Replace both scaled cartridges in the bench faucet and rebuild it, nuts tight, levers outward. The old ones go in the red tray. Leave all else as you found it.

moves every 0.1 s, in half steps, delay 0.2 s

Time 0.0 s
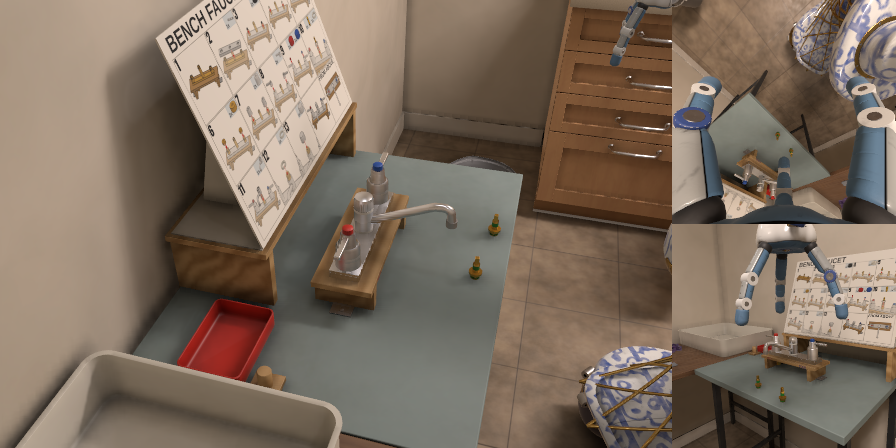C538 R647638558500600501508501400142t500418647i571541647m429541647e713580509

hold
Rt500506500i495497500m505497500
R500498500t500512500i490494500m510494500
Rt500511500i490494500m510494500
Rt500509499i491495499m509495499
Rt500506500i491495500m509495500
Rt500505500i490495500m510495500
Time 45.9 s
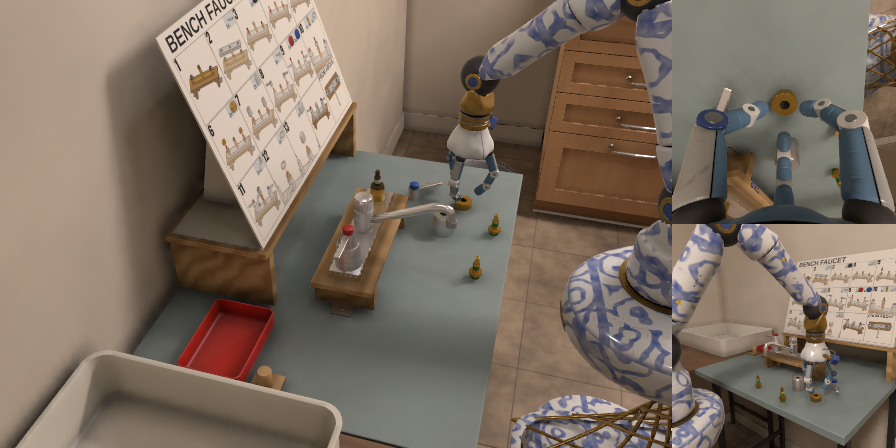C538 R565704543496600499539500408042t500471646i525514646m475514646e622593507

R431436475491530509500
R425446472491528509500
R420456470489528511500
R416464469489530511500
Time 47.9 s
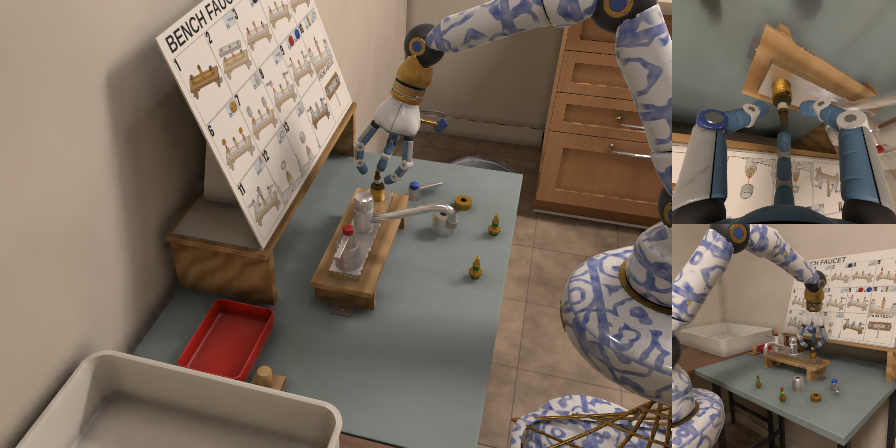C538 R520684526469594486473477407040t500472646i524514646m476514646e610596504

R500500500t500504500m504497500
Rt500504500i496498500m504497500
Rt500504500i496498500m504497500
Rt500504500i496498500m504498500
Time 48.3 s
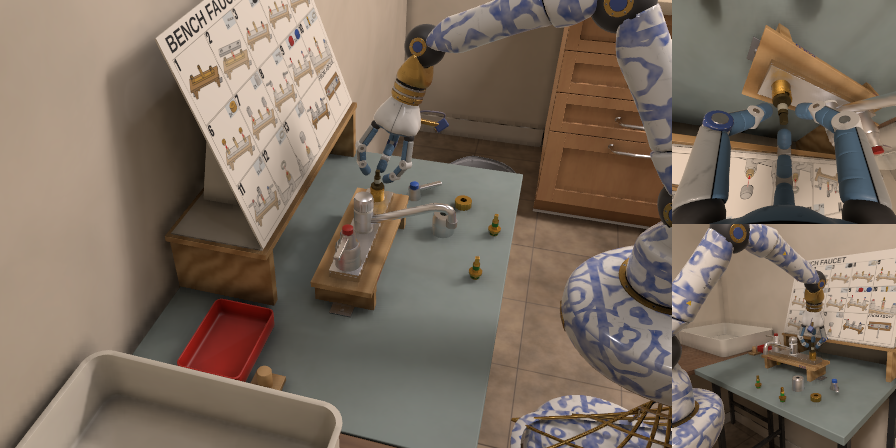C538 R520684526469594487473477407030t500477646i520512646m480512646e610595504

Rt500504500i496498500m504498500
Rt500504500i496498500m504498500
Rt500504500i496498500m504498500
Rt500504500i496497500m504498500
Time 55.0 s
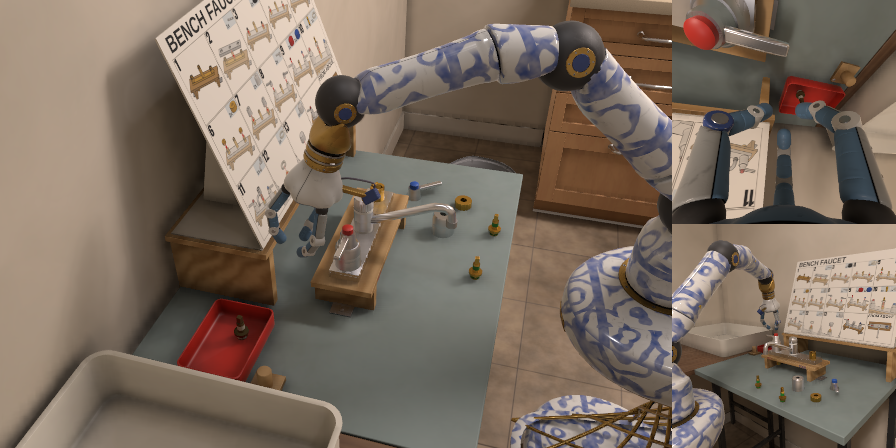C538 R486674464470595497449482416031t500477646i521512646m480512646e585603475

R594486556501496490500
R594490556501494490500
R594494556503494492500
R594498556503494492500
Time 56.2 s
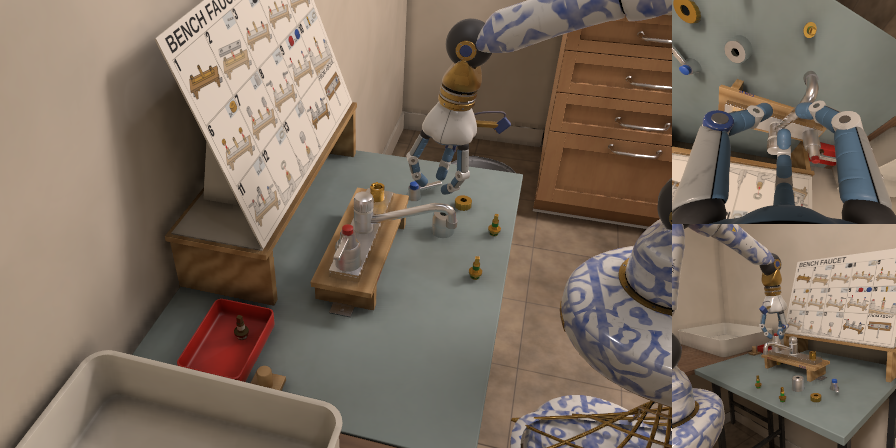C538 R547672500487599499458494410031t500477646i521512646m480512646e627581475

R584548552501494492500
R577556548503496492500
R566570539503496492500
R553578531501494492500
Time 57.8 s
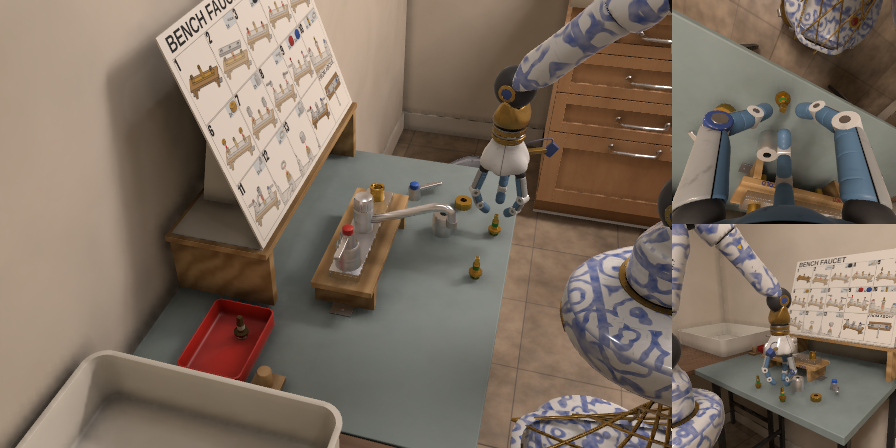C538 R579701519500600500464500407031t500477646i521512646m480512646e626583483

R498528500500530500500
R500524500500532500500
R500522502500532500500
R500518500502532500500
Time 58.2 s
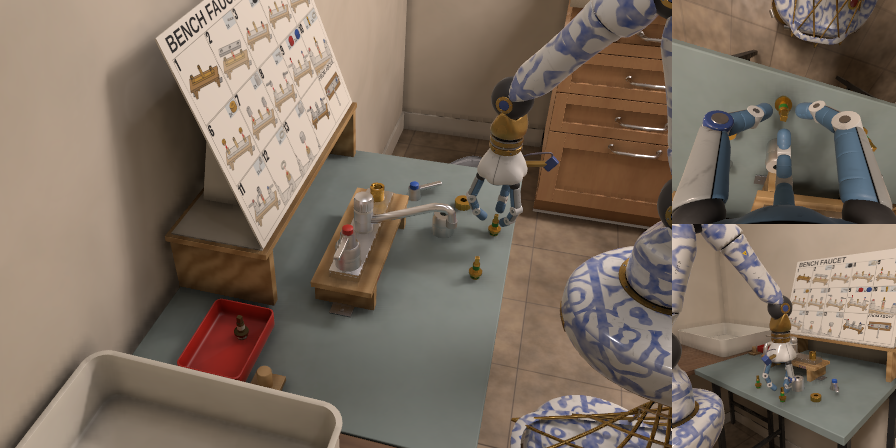C538 R578707519500600500446500416031t500477646i521512646m480512646e623584486

R500512500502528500500
R500506500500518500500
hold
hold
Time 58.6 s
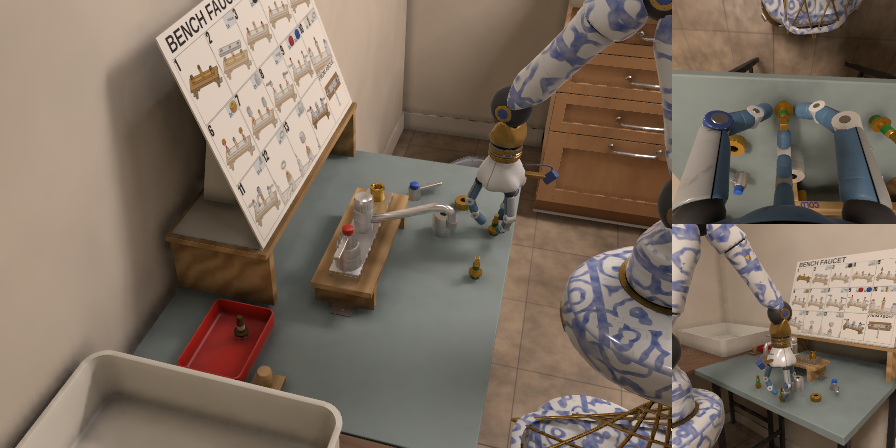C538 R578710519500600500429500430031t500477646i521512646m480512646e620585487

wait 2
R500500500t500504500i496498500m503498500
hold
Rm504498500
Rt500504500i496498500m504498500
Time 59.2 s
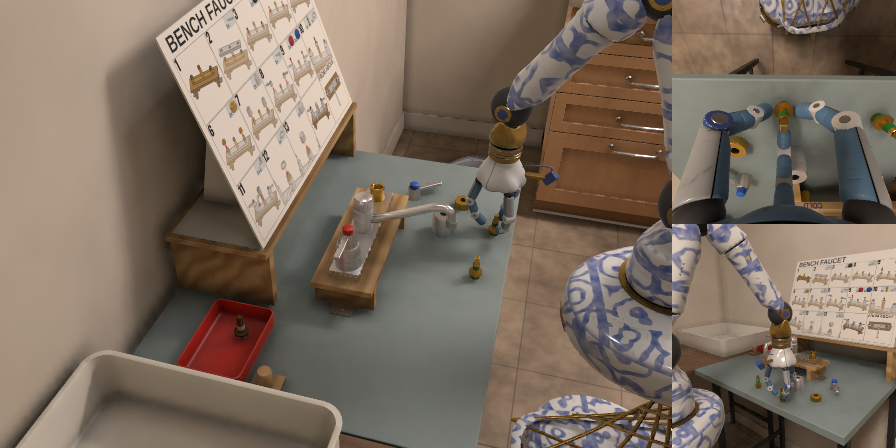C538 R578710519500600500428500431030t500477646i520512646m480512646e620585487

Ri496498500m504498500
Rt500504500i496498500m504498500
Rt500504500i496497500m504498500
Ri496497500m504498500
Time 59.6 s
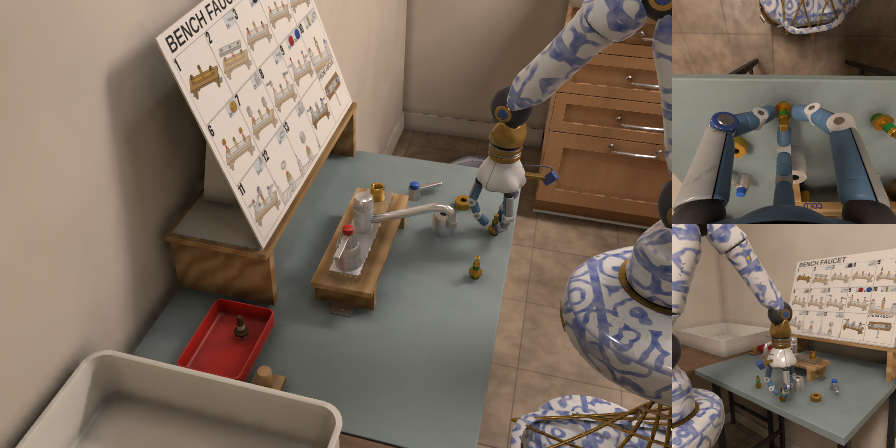C538 R578710519500600500428500431020t500482646i515509646m484509646e620585488

Rt500504500i496497500m504497500
Rt500499500i500499500m504497500
Ri501500500m504497500
R500498500500498500500t500503498i494497497m504498497
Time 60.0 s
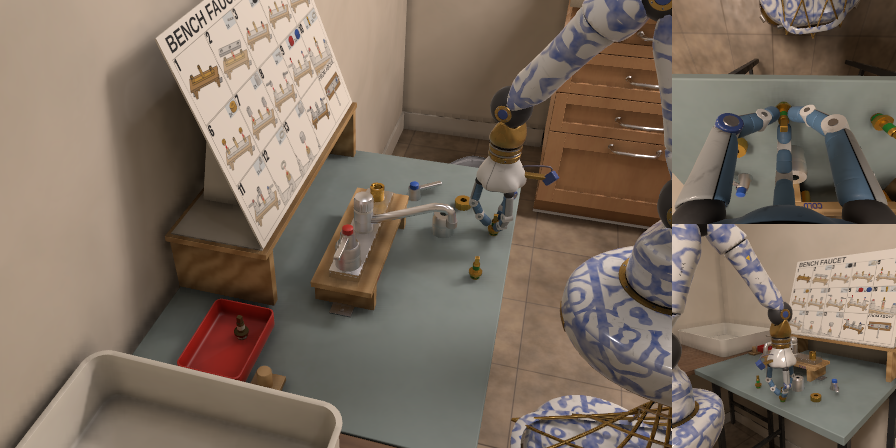C538 R578710519500600500428500431011t500486646i512507647m489507647e620585488

R498484500500486500500t500508497i489494495m508495495
R492468503500474500500t500509497i488494494m508496494
R478458504500466502500i490494494
R464456504500464502500i490493494m509496495
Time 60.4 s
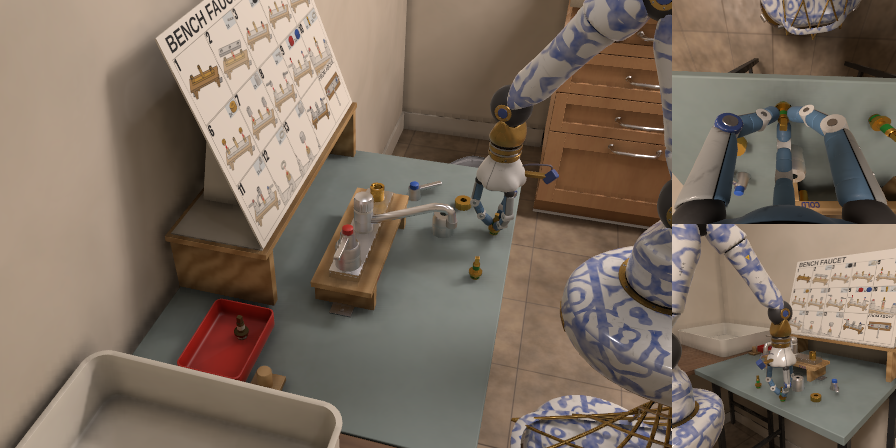C538 R578709519500600500431500428009t500486646i511506647m491505646e621585487

R452458505500462500500t500508496i489492493m510495494
R446460506500462500500t500510495i488491492m511494493
R444464506500462500500m512494493
R442466504500462500500
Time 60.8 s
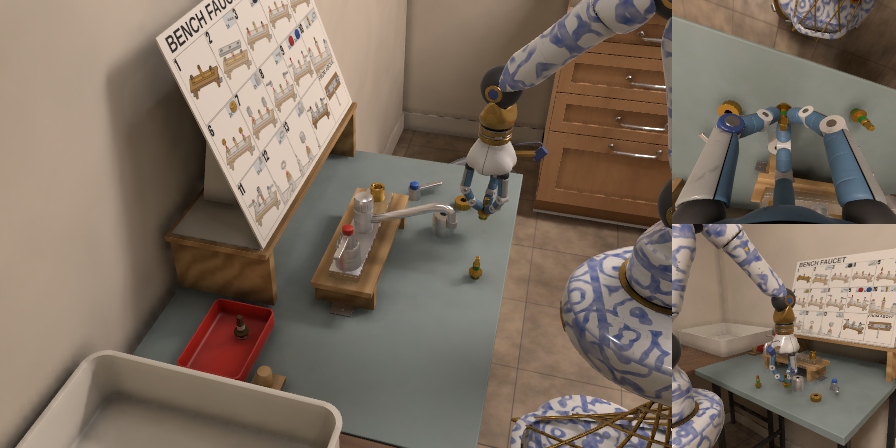C538 R571700520500600500452500412008t500487646i510507646m491505646e622584485

R440468506500462502500
R440472506498462502500
R442472506500462500500
R440474506500462500500
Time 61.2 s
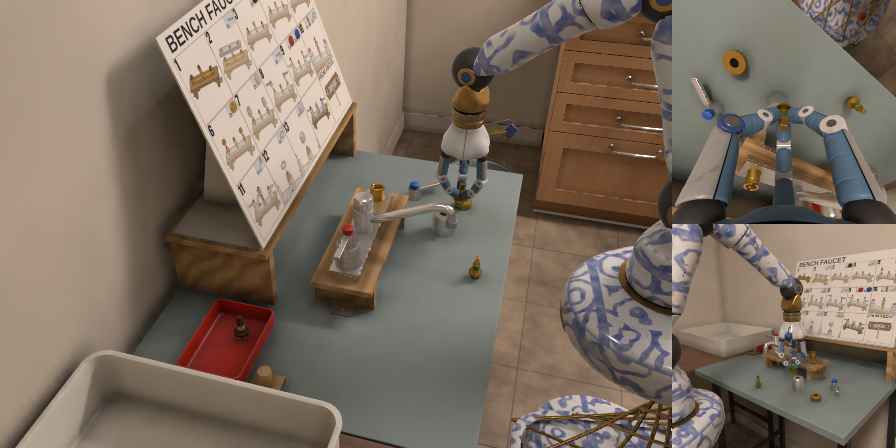C538 R558692521500600500480500402007t500487646i510507646m491505645e618586488

R438474506500462502500
R438476506500462502500
R438478506500464502500
R436480507500462502500i488490492m512495494
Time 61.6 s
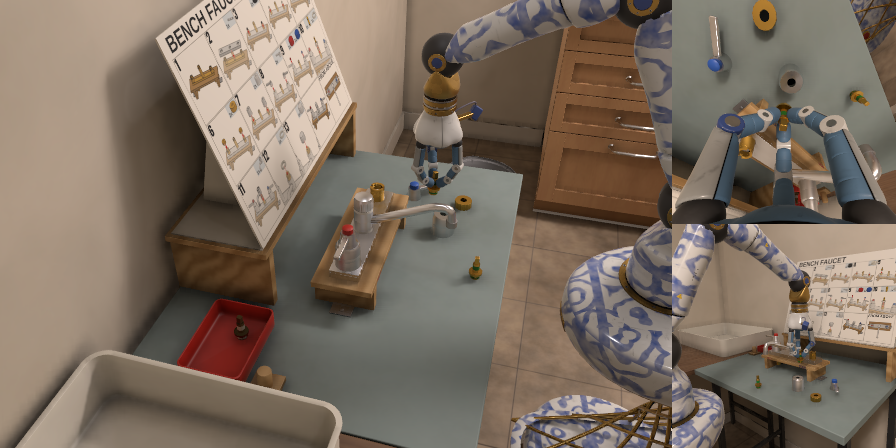C538 R545686523501600500509500400007t500487646i510507646m491505645e612589492

R438482506500462502500
R440484506500462502500
R444490506500462502500
R450496505500462502500
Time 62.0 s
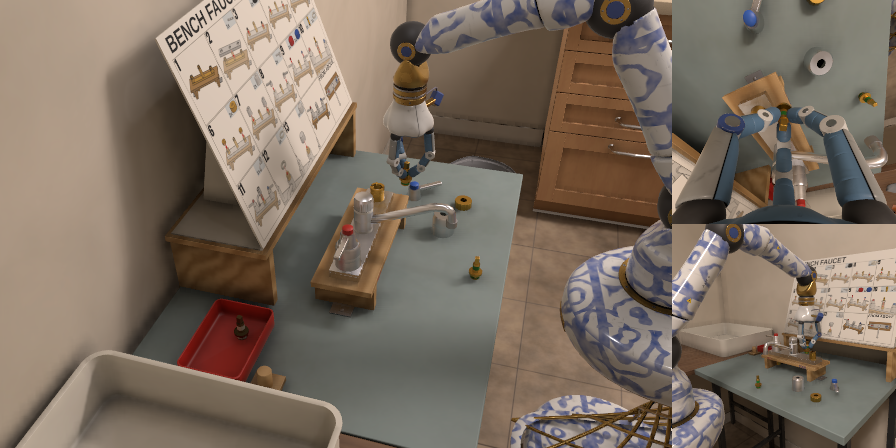C538 R532682524500600500536500407007t500487646i510506646m491505646e604595497

R464504504500462502500
R478508502500466502500
R490506501500480500500
R498502500500492500500
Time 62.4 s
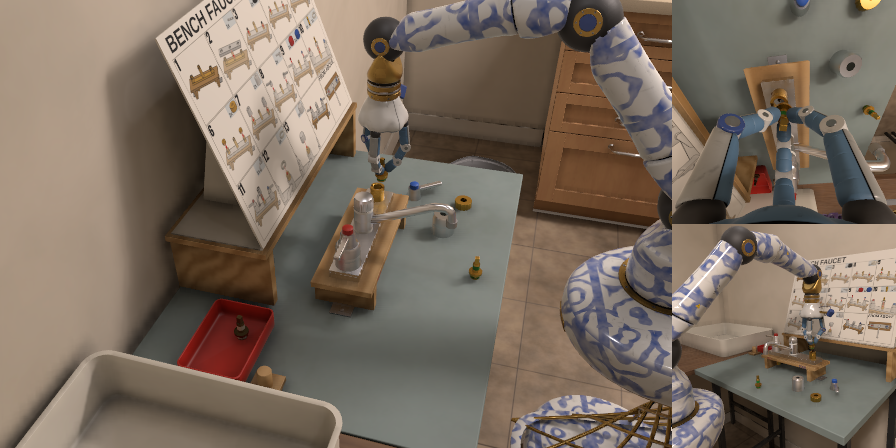C538 R521681526500600500562500421007t500487646i510506646m491505646e597602501

Rt499511494m511496494
hold
hold
hold
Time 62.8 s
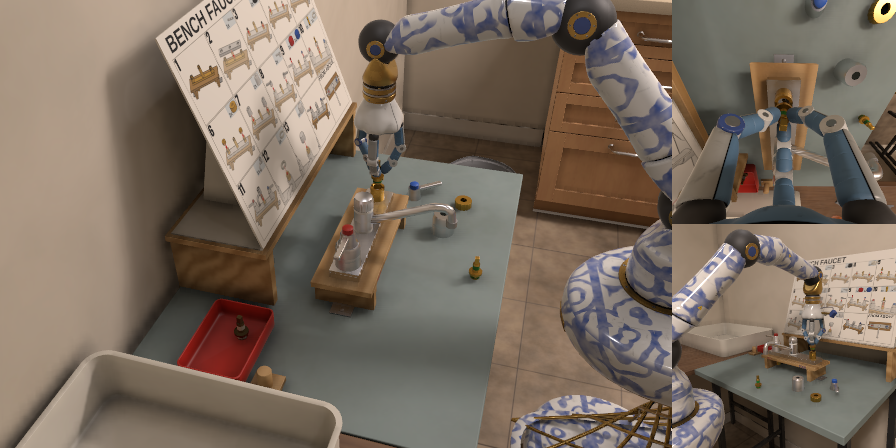C538 R520682526500600500569500428007t500487646i510506646m491505646e596603502

hold
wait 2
R500500500506492497500
R500502498511486493500
R500502496513484493500
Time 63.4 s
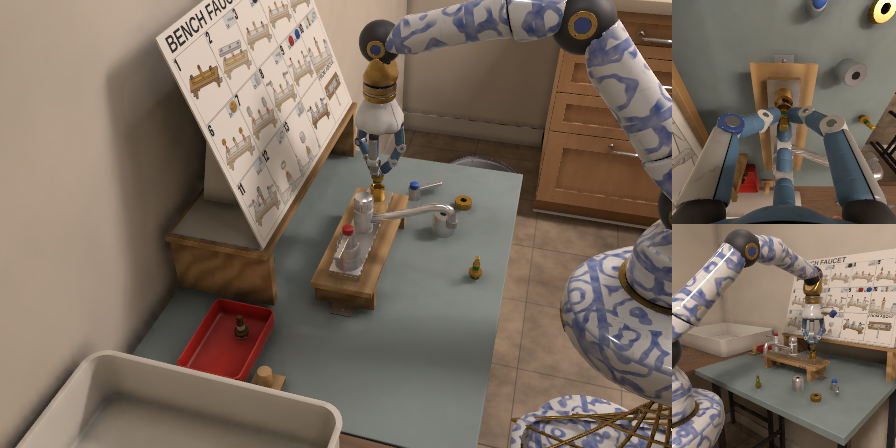C538 R520682526500600500569500428007t500487646i510506646m491505646e596603502

R500502498509486493500
R500506498506492495500
R500512498
R502516500
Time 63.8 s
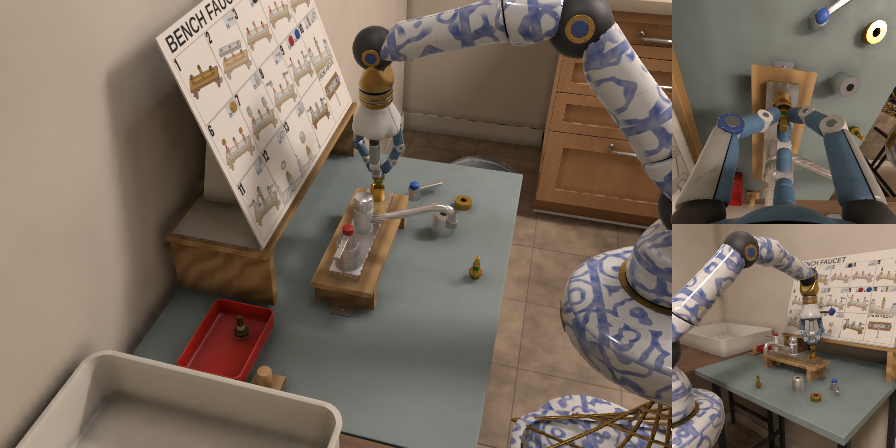C538 R520683525505600508577501436007t500487646i510506646m491505646e594603499

R502518500
R500516500t499507496i492492494m506498497
R500518502t499508496i491491493m508497496
R500516502t499509495i489490493m509496495
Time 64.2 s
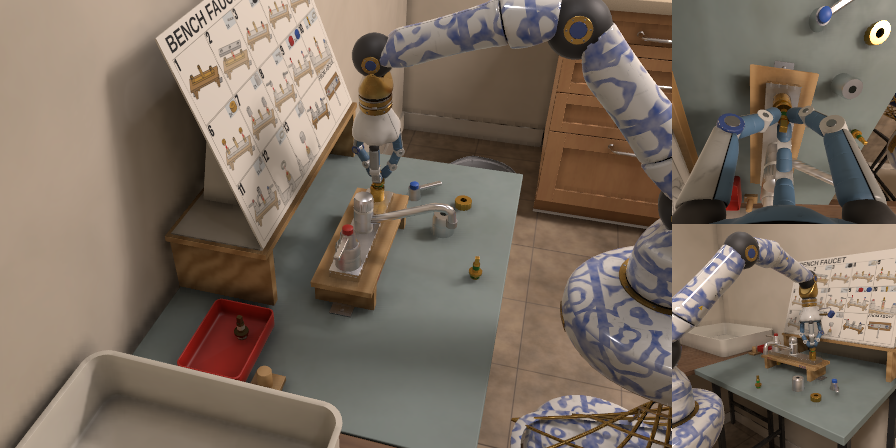C538 R520685525505599509577502436007t500487646i510506646m491505646e593604499

Rt499511495m510495495
Rt499511495m511494494
Rt499511495i490492495m510495495
Rt499511495
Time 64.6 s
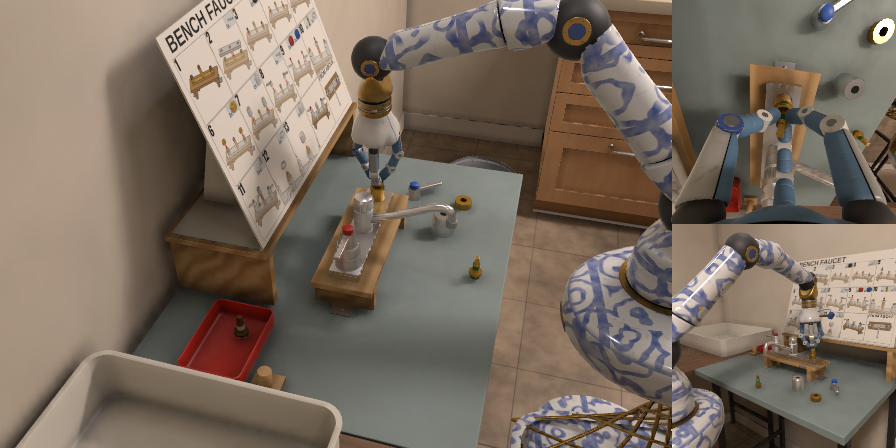C538 R519686525505599509577502436007t500487646i509505645m490506646e593604499

Rt499511495i490493495m510494495
Rt499512494
Rt499512494i491493495
Rt499512494
R502496504t499512494
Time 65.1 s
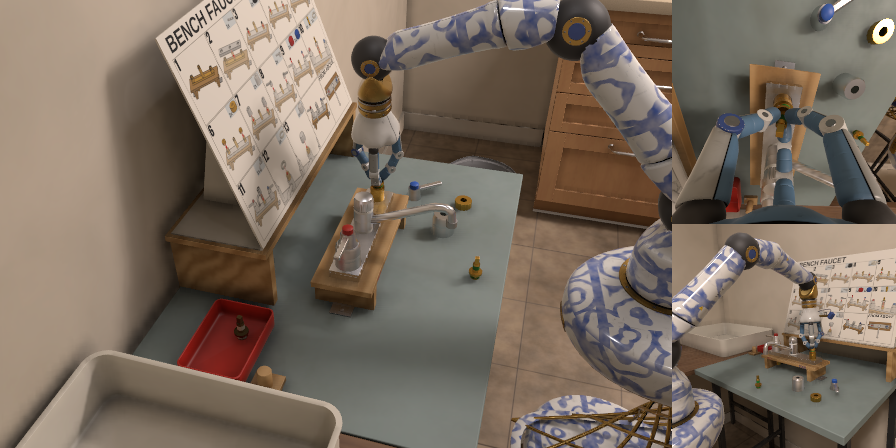C538 R520686525505599509577502436007t500487646i509505645m490506646e593604500

R502486504t499512494
R502478502t499511494i490493494m512492493
R500478498t499507496i494495496m508494495
R500486498t499507496
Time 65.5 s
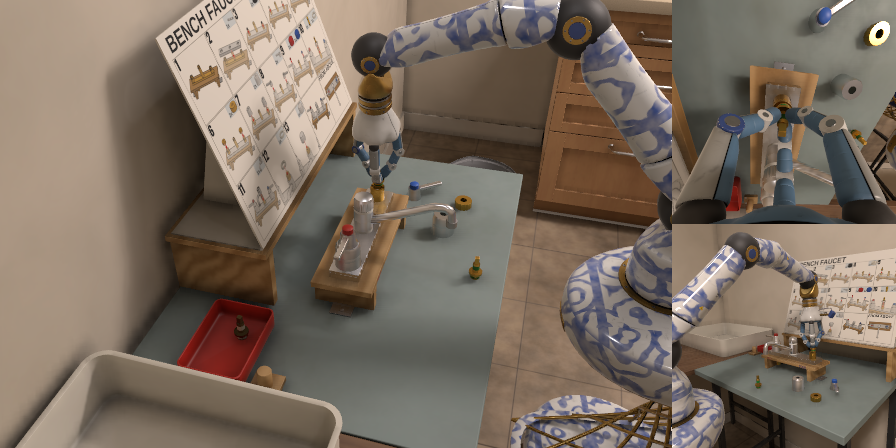C538 R520684526506599509577502436007t500487646i509505646m490507646e593604500

Rt499508496
Ri493496497
hold
hold
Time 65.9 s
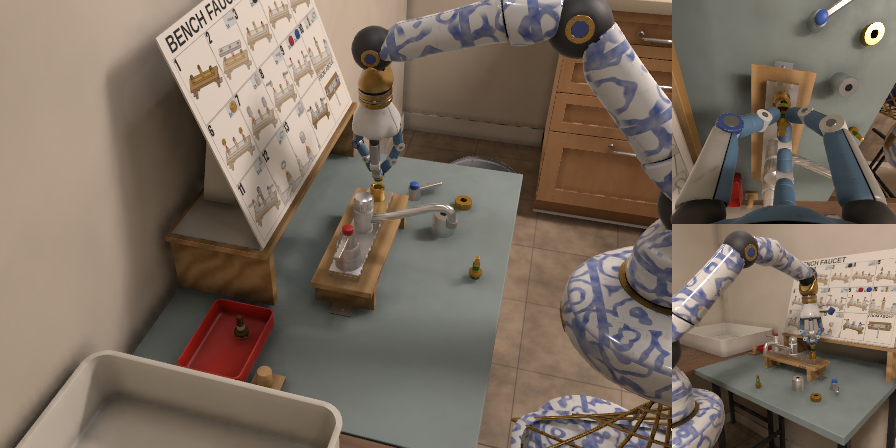C538 R520682525505599509577502436008t500487646i510505646m490507646e594603499

hold
hold
R498500502494506505500
R498502504489514507500t499508496i493497496m507493495
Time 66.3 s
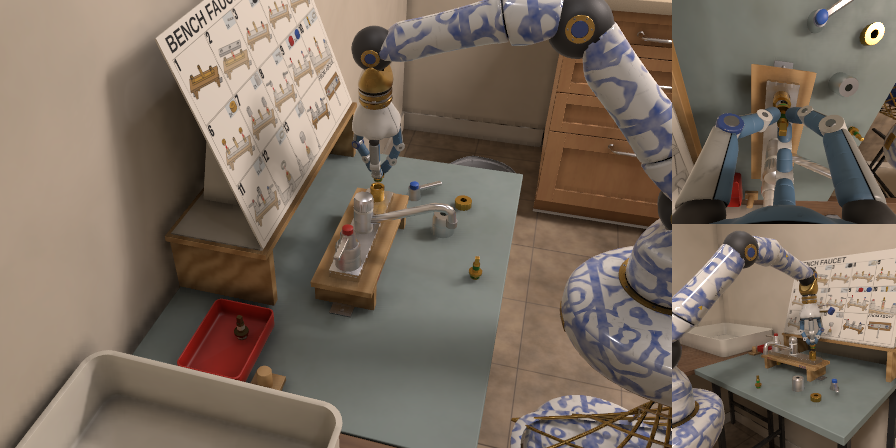C538 R520682525505599509577502436008t500487646i510505646m490507646e594603499

R501502506487514507500
R500502504491512507500
R500506502494506505500
R500514500
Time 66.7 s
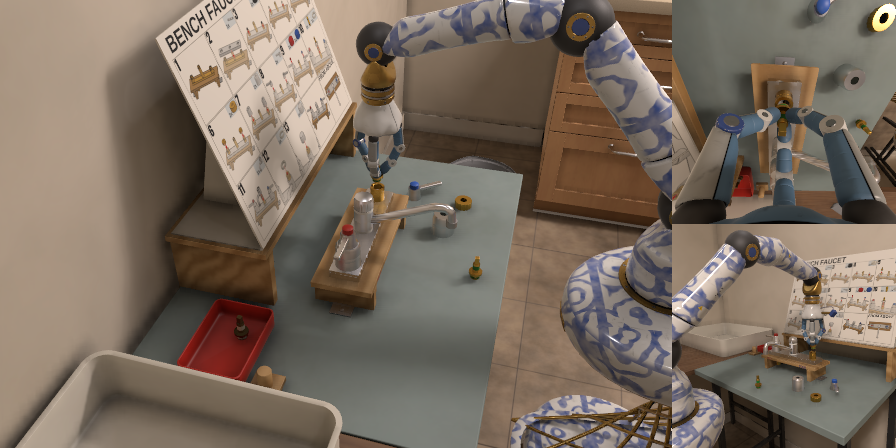C538 R520683526501600502571500430008t500487646i509506646m490506646e595603501

R500520500
R500522500
R500518500
R500518500t499508496m509492495
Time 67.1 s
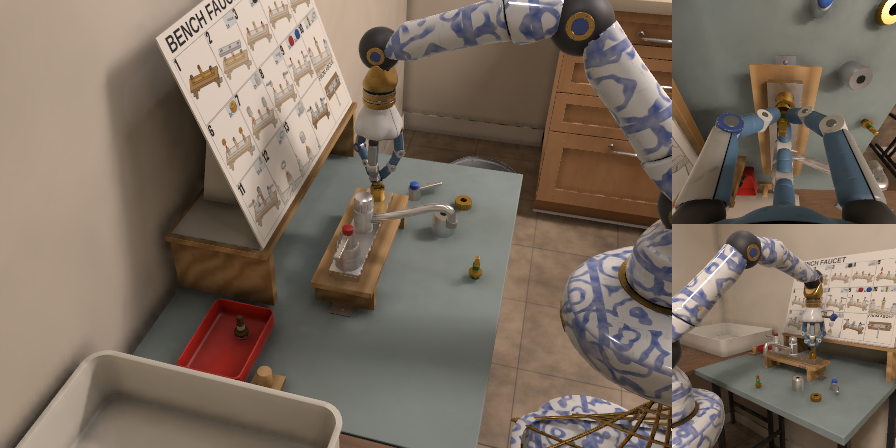C538 R519686526500600500570500429008t500487646i509506646m490506646e595604502

R500518500t499509496i492496497m508492496
Ri489493494m512492493
R498518502t500510496i488492494m513492493
hold
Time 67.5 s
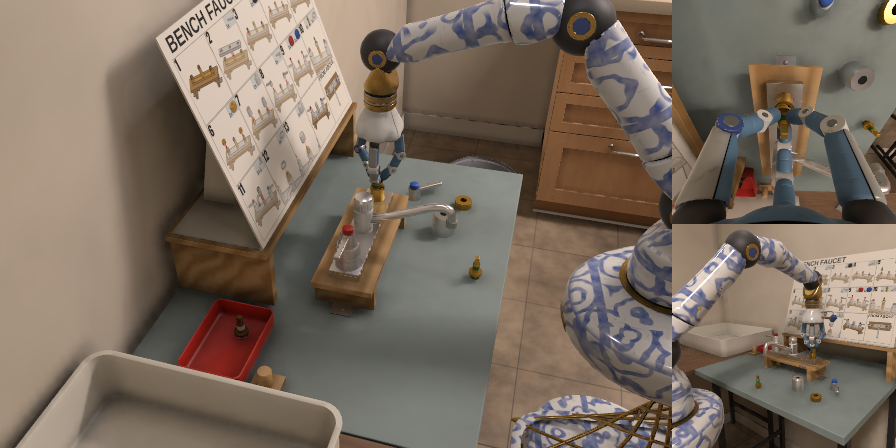C538 R520686526499600500570501429008t500487645i509506645m490507646e595604502

hold
hold
R500506500
R500496500
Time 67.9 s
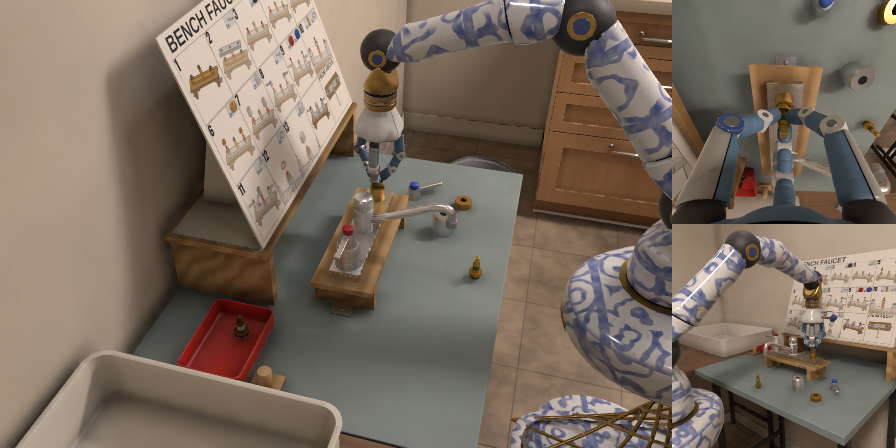C538 R520686526499600500570501429008t500487646i509506645m490507646e595604502

R498486500
R500480500
R500486500t500507496i492496495m509495495
hold
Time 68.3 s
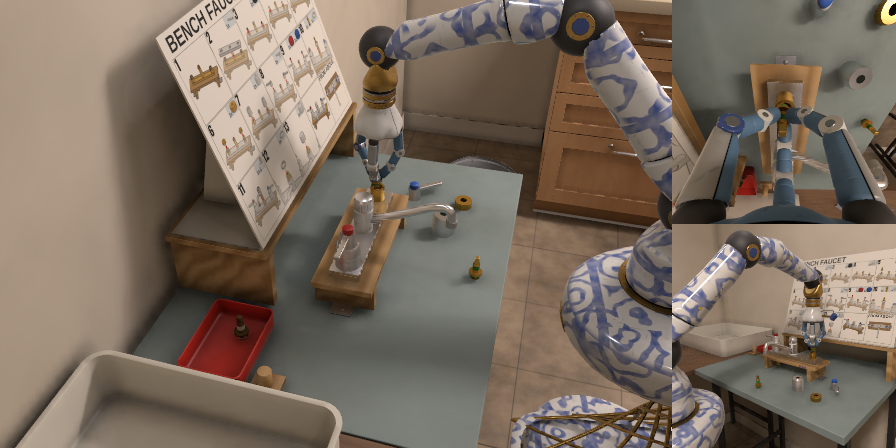C538 R519684526500600500570500429007t500487646i509505646m490506646e595604502

hold
Rt500507497
hold
hold
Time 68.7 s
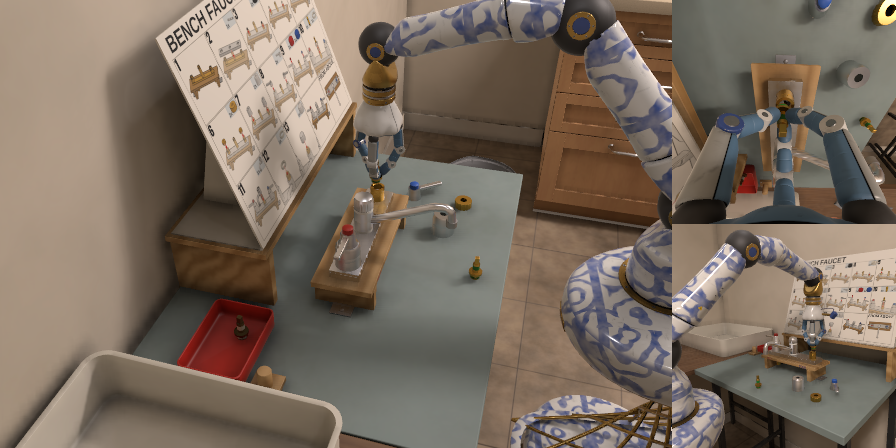C538 R519683526500600500570500429008t500486646i509505645m490506646e596603502

hold
R502500498
R504502496
R504502496500498500500
R502502498
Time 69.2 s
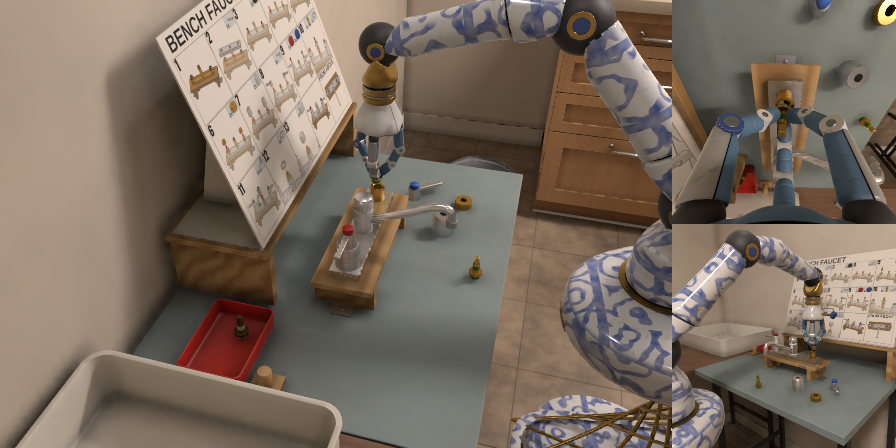C538 R520683526500600500570500429008t500486646i509505645m490506646e596603502

R500506498
R500512500
R500516500
R500516500
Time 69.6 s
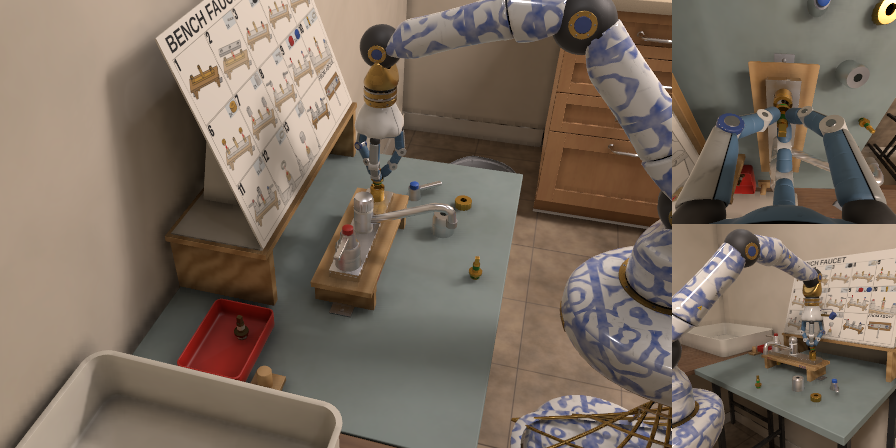C538 R520684525500600500571500429008t500486646i509505645m490506646e596603502

R500514500
R500512500
R502508500
hold
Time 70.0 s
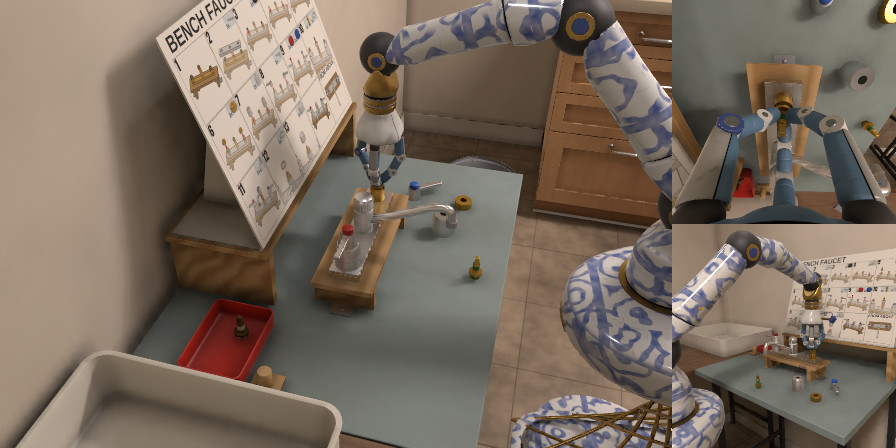C538 R520688525500600500571500429008t500486646i509505645m490506646e595604502

hold
hold
hold
Rt500504498i495498498m504497498
R500502500t500501500i499500500m501500500
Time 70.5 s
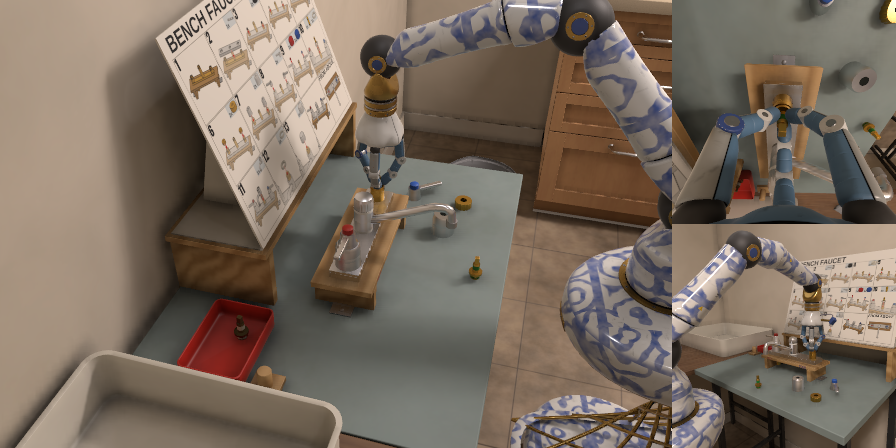C538 R520689525500600500571500429008t500486646i509505645m490506646e595604503

Rt500499500i501500500m499501500
R500500498t500498500i501501500m498501500
Rt500498500i502501500m498501500
Rt500497500i502502500m497502500
